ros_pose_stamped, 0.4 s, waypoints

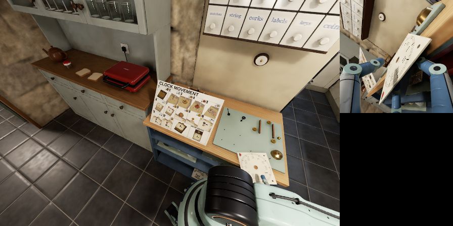R -129 -317 800, 73 -66 18, 8 -18 -98, 55, tips 0 -36 146, 31 18 146, -31 18 147. Base. Camera 32 159 1529, 51 -42 -75, -64 -77 0
pose: {position: {x: -0.1286, y: -0.3168, z: 0.8003}, orientation: {x: -0.282, y: 0.576, z: -0.713, w: 0.283}}
gripper: {position: 0.0553}
thumb: {thumb_x: 0.0000, thumb_y: -0.0359, thumb_z: 0.1465}
index: {index_x: 0.0307, index_y: 0.0178, index_z: 0.1464}
middle: {middle_x: -0.0308, middle_y: 0.0179, middle_z: 0.1466}
base: {forward: 0.0000, left: 0.0000, turn_left: 0.000}

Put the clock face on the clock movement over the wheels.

gripper: {position: 0.0457}
thumb: {thumb_x: 0.0000, thumb_y: -0.0279, thumb_z: 0.1495}
index: {index_x: 0.0237, index_y: 0.0138, index_z: 0.1474}
middle: {middle_x: -0.0238, middle_y: 0.0139, middle_z: 0.1476}
base: {forward: -0.0001, left: 0.0000, turn_left: 0.000}
